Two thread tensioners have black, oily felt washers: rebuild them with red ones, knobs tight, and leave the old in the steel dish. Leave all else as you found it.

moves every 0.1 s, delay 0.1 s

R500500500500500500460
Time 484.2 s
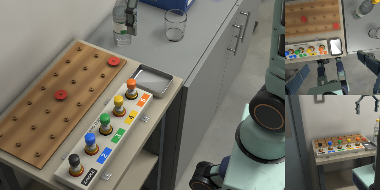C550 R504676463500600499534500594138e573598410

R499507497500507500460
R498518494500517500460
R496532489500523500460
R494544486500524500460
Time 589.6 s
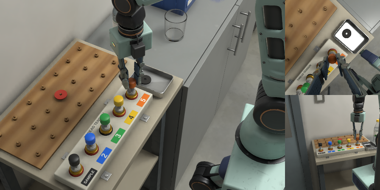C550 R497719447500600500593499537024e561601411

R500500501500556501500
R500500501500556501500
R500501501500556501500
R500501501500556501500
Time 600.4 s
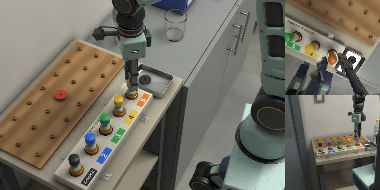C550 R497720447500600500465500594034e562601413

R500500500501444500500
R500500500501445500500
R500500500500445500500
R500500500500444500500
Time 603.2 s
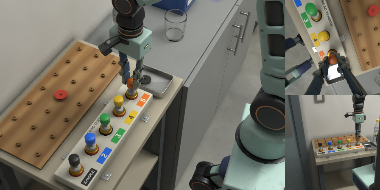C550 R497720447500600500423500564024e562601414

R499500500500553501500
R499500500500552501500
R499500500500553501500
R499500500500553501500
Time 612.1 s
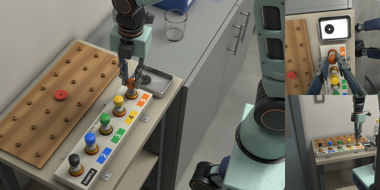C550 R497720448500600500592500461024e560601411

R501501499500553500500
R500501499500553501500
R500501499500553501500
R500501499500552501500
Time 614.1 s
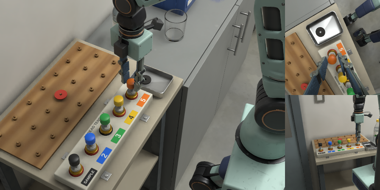C550 R497720447500600500583500444034e560601410

R500500500501444500500
R500500500501444500500
R500500500500443499500
R500500500500444499500
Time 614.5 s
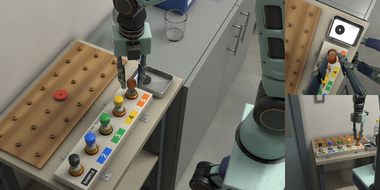C550 R497720447500600500597500525034e561601411

R500500500500445500500
R500500500500444500500
R500500500501444500500
R500501500501444500500
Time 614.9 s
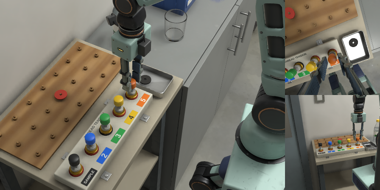C550 R497720447500600500547500588034e561601412

R500500500500444499500
R500500500500443499500
R500500500500444500500
R500500500500445500500
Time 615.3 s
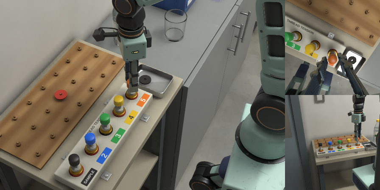C550 R497720447500600500465500594034e562601414

R500500500501444500500
R500500500501444500500
R500500500500445500500
R500500500500444499500
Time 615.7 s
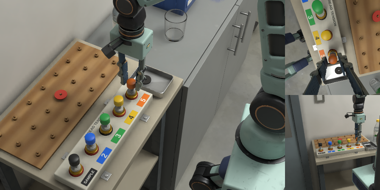C550 R497720447500600500407500537034e563601415

R500500500501444499500
R500500500501444500500
R500500500500447500500
R500500500500464500500
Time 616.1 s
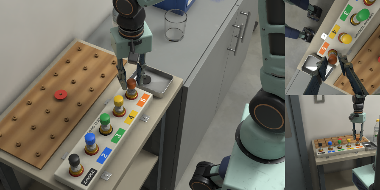C550 R497720447500600500410500456034e563601416

R500500500500484500500
R500500500500494500500
hold
hold
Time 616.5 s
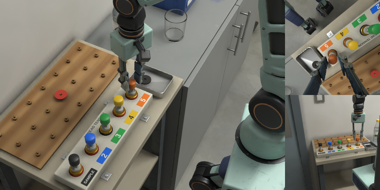C550 R497720447500600500424500435034e564601416

R500500500500501500484
hold
hold
hold
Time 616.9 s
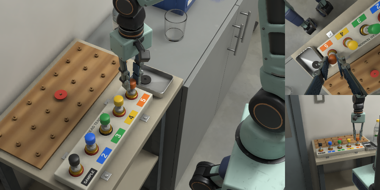C550 R497720447500600500423500436025e564601416

R501500500500504500500
R501500500500523500500
R501500500499544500500
R501500500499555500500
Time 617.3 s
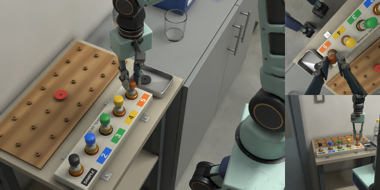C550 R497720447500600500411500455024e563601416

R501500500500556500500
R501500500500556501500
R501500500500556501500
R501500500500557501500
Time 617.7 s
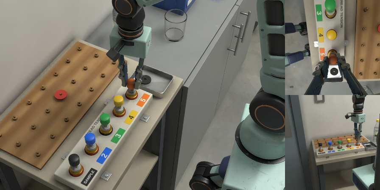C550 R497720447500600500407500536024e563601415

R501500500500556501500
R501500500500557501500
R501500500500557501500
R501500500500556501500
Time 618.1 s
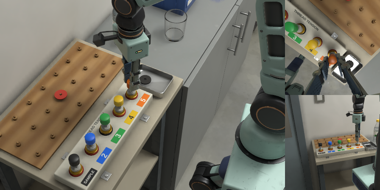C550 R497720447500600500464500593024e562601414

R502500500500556501500
R502500500499557500500
R501500500499557500500
R501500500500557500500
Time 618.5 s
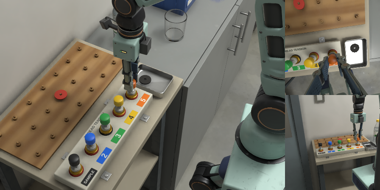C550 R497720447500600500545500589024e561601413

R501500499500556500500
R501500499499556501500
R501500499499556501500
R501500499500557501500
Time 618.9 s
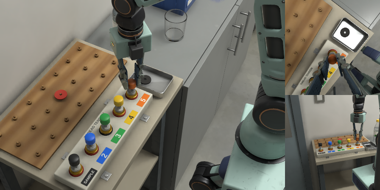C550 R497720447500600500596500527024e561601412

R501500499500557501500
R501500499499556501500
R501500499499556501500
R501500499500557501500
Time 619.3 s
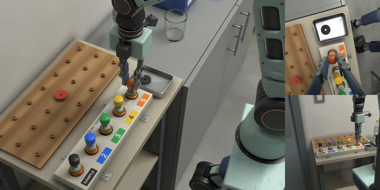C550 R497720447500600500585500447024e560601410

R501500499500557501500
R501500499500557501500
R501500499500554500500
R501500500500545500500
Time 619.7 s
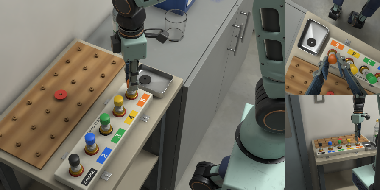C550 R497720447500600500517500401024e559601409

R501500500500533500500
R501500500500523500500
R501500500500516500500
R501500500500509500500
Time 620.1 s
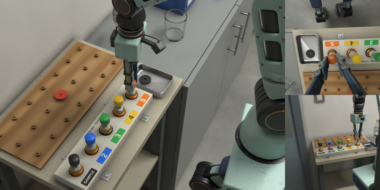C550 R497720447500600500472500404024e559601408

hold
R500500500500502500500
hold
R500500500500502500513
hold
